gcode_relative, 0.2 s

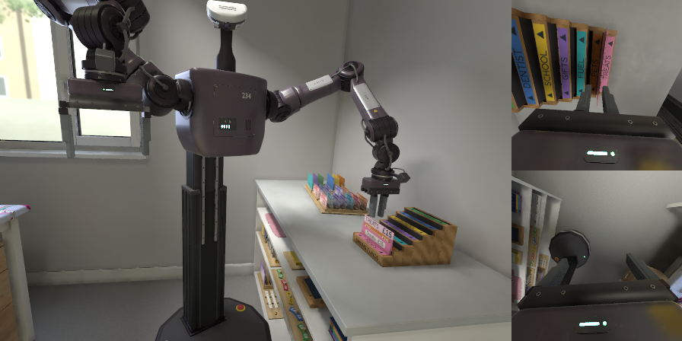R 319 -384 1134, 0 0 -100, 0 -100 0, 110. L 445 377 911, 0 0 -100, -45 -89 0, 20. Base. Camera 856 -438 1198, -79 58 -19, 58 81 4

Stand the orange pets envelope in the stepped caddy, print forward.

T1 G91 G1 X-0.6 Y0.4 Z0.3
T2 G91 G1 X-13.8 Y15.6 Z3.5 A0.0 B0.0 C-2.5 S20.0
